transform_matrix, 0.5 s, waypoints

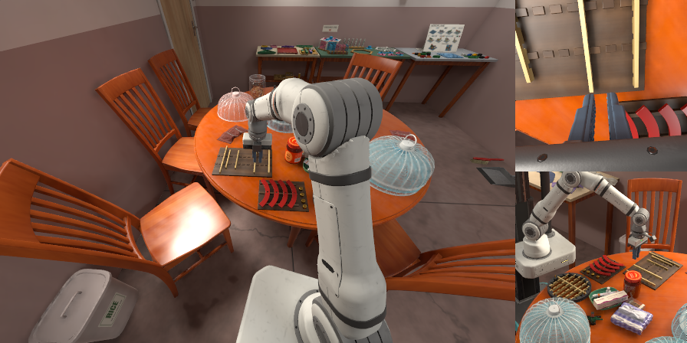R 529 316 90, 0 0 -100, 21 -98 0, 13. Camera 1 171 597, 66 18 -73, 26 -96 0
matrix: 0.977 0.213 -0.004 0.529 0.213 -0.977 -0.004 0.316 -0.004 0.003 -1.000 0.090; gripper: 0.013

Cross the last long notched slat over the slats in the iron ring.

matrix: 0.977 0.213 -0.002 0.565 0.213 -0.977 0.002 0.501 -0.001 -0.002 -1.000 0.074
